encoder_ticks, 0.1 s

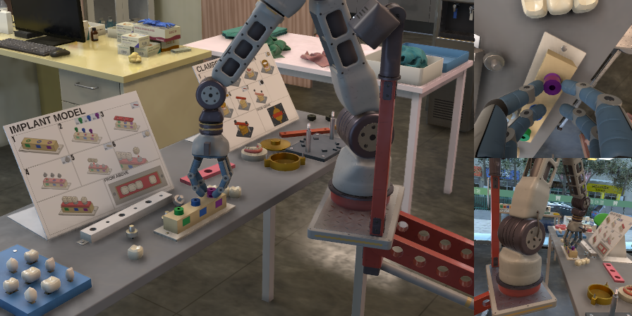R joints -27 15 128 13 35 -171, 652 218 70, -2 13 -99, -99 -13 0, 21, tips 18 -19 147, 18 19 146, -18 16 146, -18 -18 146. Torso joints 369. Base. Camera 82 1785 826, 28 -88 -37, -95 -30 0
1740,2220,3510,2196,2441,101,21,18,-19,147,18,19,146,-18,16,146,-18,-18,146,369,0,0,2048

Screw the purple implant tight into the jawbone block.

1738,2218,3516,2190,2421,226,6,18,-18,146,18,18,146,-18,15,146,-18,-16,146,369,0,0,2048
